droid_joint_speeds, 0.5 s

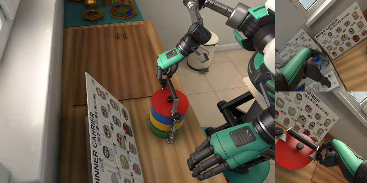R joints 117 40 -92 116 70 -83 78, 506 -58 189, 0 2 -100, 100 -1 0, 2, tips 3 35 125, 28 60 126, 6 44 70, -10 40 63, -22 41 57. L joints 97 70 -48 106 79 -97 30, 505 334 315, 0 0 -100, -100 0 0, 96, tips 15 12 123, 21 -106 124, 4 -106 125, -13 -107 122, -28 -104 102. Torso joints 200. Base. Camera 738 527 802, -14 -66 -74, -98 18 2

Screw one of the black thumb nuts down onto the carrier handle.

[0.00, 0.00, 0.00, 0.00, 0.00, 0.00, 0.00, 1.00, 0.017, -0.003, -0.005, -0.014, 0.004, 0.000, 0.000, 0.000, 0.000, 0.000, 0.000, 0.002, 0.000, 0.000, 0.000, 0.00, 0.00, 0.00, 0.00, 0.00, 0.00, 0.00, 0.00, 0.000, 0.000, 0.000, 0.000, 0.000, 0.000, 0.000, 0.000, 0.000, 0.000, 0.000, 0.000, 0.000, 0.000, 0.000, 0.000, 0.000, 0.000, 0.000]
